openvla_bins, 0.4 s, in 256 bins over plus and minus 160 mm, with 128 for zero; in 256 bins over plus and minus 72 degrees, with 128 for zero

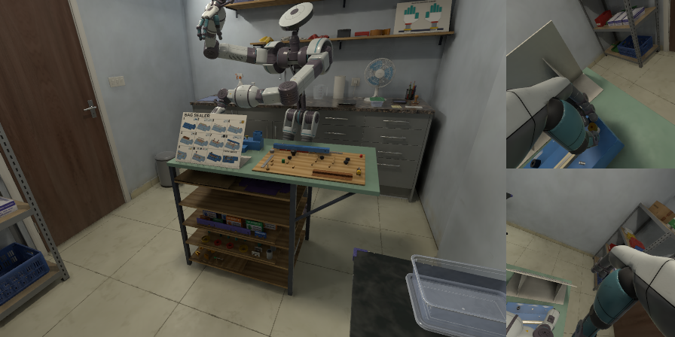R -247 -787 1527, 4 91 41, -63 34 -70, 119, tips 21 -14 152, 30 130 154, 6 130 155. L -264 -249 1744, 4 91 42, 59 -36 73, 19, tips 22 -39 153, 34 -77 155, 9 -78 154. Base. Camera 1395, -4 -91 -41

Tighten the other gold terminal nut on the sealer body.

128 128 128 128 128 128 255 128 128 128 128 128 128 128 128 128 127 129 129 126 62 98 39 128 128 128 128 128 128 128 128 128 128 128 128
